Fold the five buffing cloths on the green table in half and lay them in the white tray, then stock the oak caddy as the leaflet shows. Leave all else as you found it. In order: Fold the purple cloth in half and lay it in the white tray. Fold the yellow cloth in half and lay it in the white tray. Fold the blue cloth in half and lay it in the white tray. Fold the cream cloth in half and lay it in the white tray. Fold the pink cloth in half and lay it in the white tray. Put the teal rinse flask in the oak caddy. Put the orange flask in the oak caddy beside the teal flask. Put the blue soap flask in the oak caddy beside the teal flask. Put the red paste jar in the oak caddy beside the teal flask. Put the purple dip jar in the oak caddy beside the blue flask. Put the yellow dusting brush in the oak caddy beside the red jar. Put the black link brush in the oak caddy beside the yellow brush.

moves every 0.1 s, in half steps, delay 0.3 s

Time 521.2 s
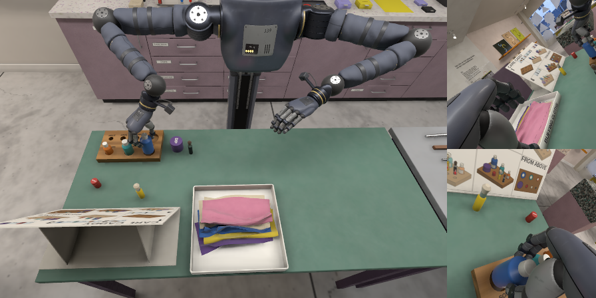C553 R435680394501600501428501431037t516519625i524571625m506571625r490543556l478542551e403607471 L560654391456584468571554545065t515493624i521413626m504413625r488412621l473411609e670604443

hold
hold
hold
R500500502
R500502502500500498500
R500504502
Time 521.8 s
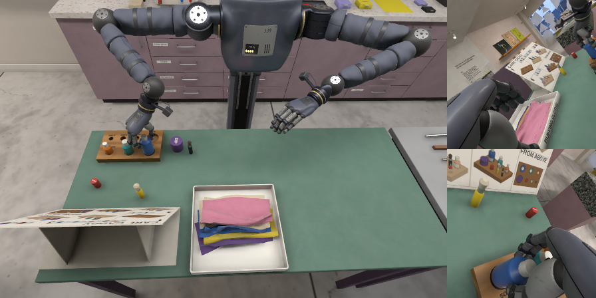C553 R434682394503600503426504432037t516519625i524571625m506571625r490543556l478542551e403607470 L560654391456584468571554545065t515493624i521413626m504413625r488412621l473411609e670604443

R500504502500502498500
R500506500
R500508500
R500510500
R500512500
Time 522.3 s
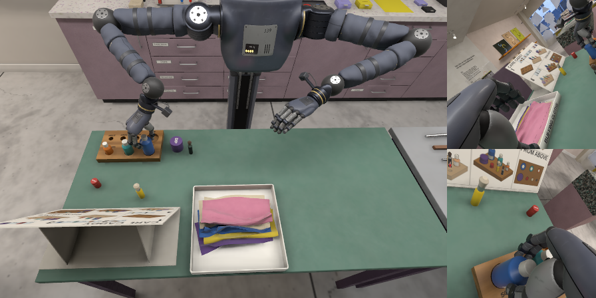C553 R434683394504600503426505433037t516519625i524571625m506571625r490543556l478542551e403607470 L560654391456584468571554545065t515493624i521413626m504413625r488412621l473411609e670604443

R500514500
R502512500t500518496
R502510500
R500508500
hold
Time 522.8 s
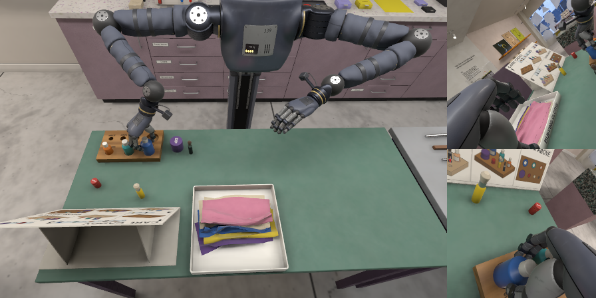C553 R434686394504600503426505433037t516519625i524571625m506571625r490543556l478542551e403608469 L560654391456584468571554545065t515493624i521413626m504413625r488412621l473411609e670604443

R500502502
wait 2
Rt501509499i500495499m500496499
Rt500499500i500499500m500499500
Rt500498500i500502500m500502500
Rt500498500i499503500m500503500
Rt500497500i500504500m500504500
Rt500493500i500508500m500508500r500499502l500499501
Rt500494500i500508500m500508500r500498505l501497503
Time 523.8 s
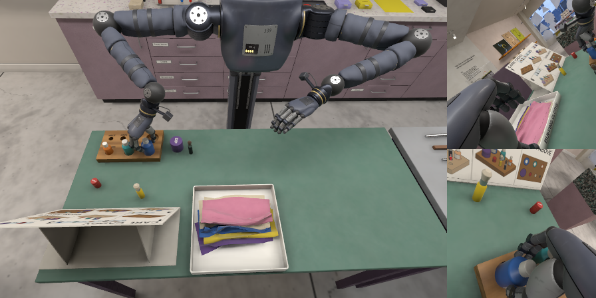C553 R434688394504600503426505433040t514517625i524572626m506572626r490543556l478542551e403609469 L560654391456584468571554545065t515493624i521413626m504413625r488412621l473411609e670604443

Rt501497500r500499504l501498506
Rr500498506l501498505
Rr500499505l500500502
Rr500499504l500500502
hold
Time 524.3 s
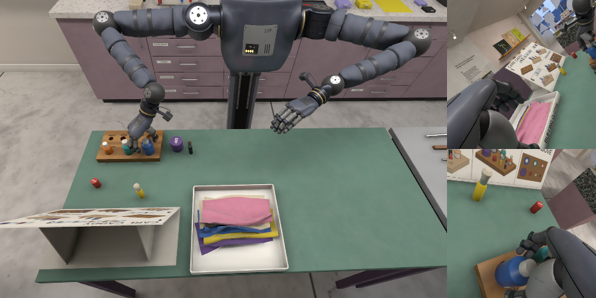C553 R434688394504600503426505433056t514511625i524582626m506581626r490542560l479540554e403609469 L560654391456584468571554545065t515493624i521413626m504413625r488412621l473411609e670604443

Rr500500502l501499502
Rl500500502
Rl500500502
R500496500l500500501
R500490500
R500478500
R500466500
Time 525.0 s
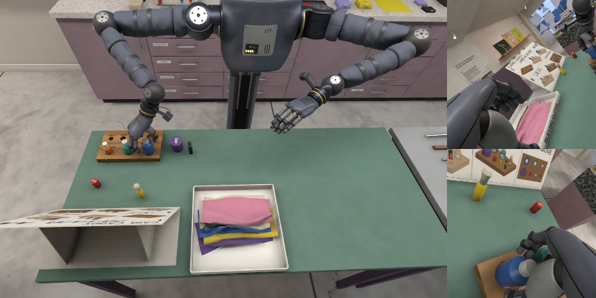C553 R434688394504600503426505433056t515511625i524582626m506582626r490541566l478539559e403609469 L560654391456584468571554545065t515493624i521413626m504413625r488412621l473411609e670604443

R500458500
R502458500
R497462495t500501500
R488470487500500502500
R473476472499502504500t500503500i500499500m500498500
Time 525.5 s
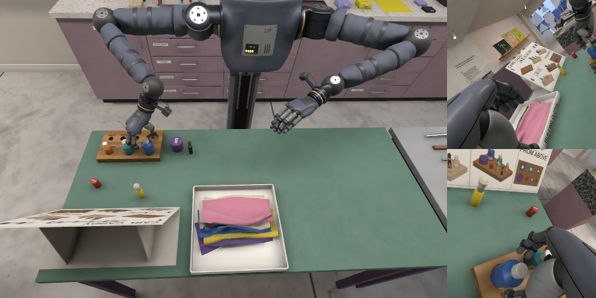C553 R434681394504600503426505433056t515511625i524582626m506582626r490541566l478539560e403606471 L560654391456584468571554545065t515493624i521413626m504413625r488412621l473411609e670604443

R459482454497502503500t500508499i500496499m500496499r500500498l501500499
R449486444497504505500t500502500i500499500m500499500r500499500l501500500
R443492442497504503500t500507499i500496500m500496499r500500499l500500499
R443498444498504502500t500501500i500499500m500499500r500500501l500500501
R442502448498504502500t500507499i500496499m500496499r500500499l500500499
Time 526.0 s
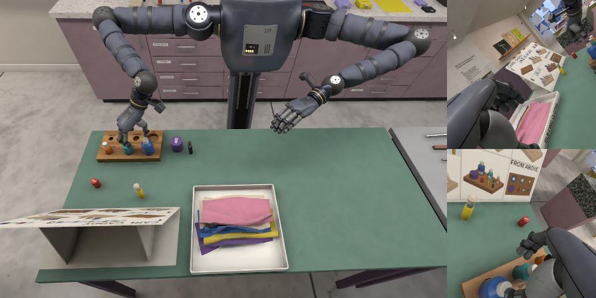C553 R429673388502600502425503434051t515514624i524581625m506580625r490541566l479539559e403606471 L560654391456584468571554545065t515493624i521413626m504413625r488412621l473411609e670604443

R439508452498504502500t500500501i500499500m500500501r500500501l500500501
R436512453500504502500t500505500i500497500m500497500r500500499l500500499
R438514454500504502500t500500501i500500501m500500501r500500501l500500501e504512470
R442516457498504500500t500498500i500499500m500499500e505506468
R449520462e506508471
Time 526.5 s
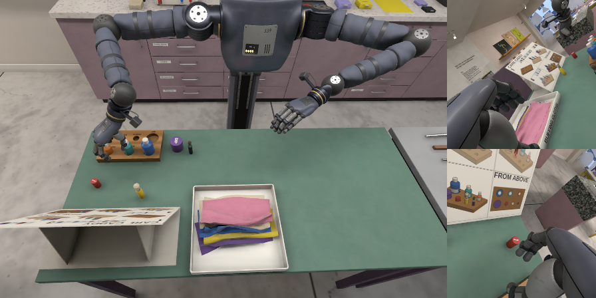C553 R412673373500600500423501437041t515521624i524577625m506577625r490540565l479539559e404610464 L560654391456584468571554545065t515493624i521413626m504413625r488412621l473411609e670604443

R455522470500502502500i500499500m500499500e508514475
R466524476500502502500
R473528482
R481532486
R486534489
